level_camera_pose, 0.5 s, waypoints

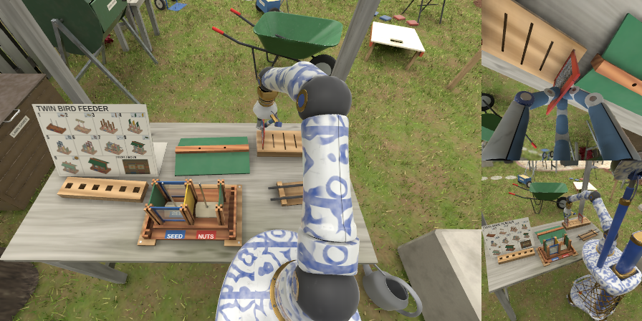R 93 657 662, 1 98 18, -100 0 3, 0, tips 0 -11 146, 6 4 145, -5 4 146. Base. Head 0 54. Camera 1594, 0 81 59, 100 0 0
R523664416501598518400500503000t500500500i500500500m500500500 B500500500 E500500

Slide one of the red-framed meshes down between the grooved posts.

R521642411502599517401500512008t500515491i482489487m519488485
